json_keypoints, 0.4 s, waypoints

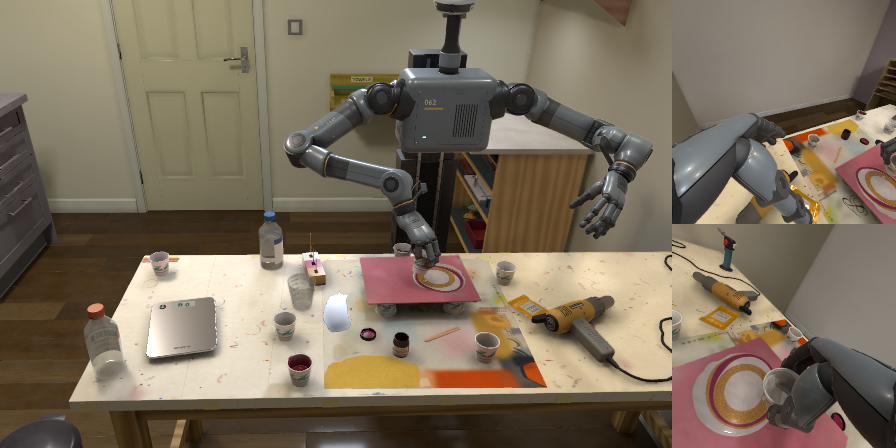R 494 -132 895, -5 13 -99, 92 39 0, 42, tips 17 16 123, 26 75 124, 6 75 124, -13 41 62. L 558 245 1054, -10 -61 -79, -99 16 0, 96, tips 17 13 122, 29 -106 123, 6 -107 125, -18 -107 121. Base. Camera 1731 -465 1683, -88 6 -48, 6 100 1
{"right": {"points": [500.8, -147.1, 1014.0, 465.8, -143.9, 895.1, 523.2, -119.3, 895.2], "thumb": [16.5, 16.1, 123.1], "index": [26.1, 75.0, 124.1], "middle": [5.6, 75.1, 124.4], "ring": [-13.3, 41.1, 61.7]}, "left": {"points": [570.8, 318.3, 1148.7, 501.2, 254.4, 1054.7, 615.7, 235.9, 1054.1], "thumb": [16.9, 12.7, 122.0], "index": [29.1, -106.0, 123.5], "middle": [5.6, -106.9, 124.6], "ring": [-18.0, -107.0, 121.0]}, "base": [0.0, 0.0, 0.000]}

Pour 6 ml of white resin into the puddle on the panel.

{"right": {"points": [487.4, -252.9, 1031.3, 460.9, -232.8, 913.5, 507.8, -222.7, 914.4], "thumb": [16.7, 20.0, 122.7], "index": [26.2, 74.0, 124.3], "middle": [5.6, 72.9, 124.0], "ring": [-13.2, 41.1, 61.6]}, "left": {"points": [570.4, 318.0, 1148.6, 500.8, 254.3, 1054.5, 615.3, 235.7, 1053.9]}}
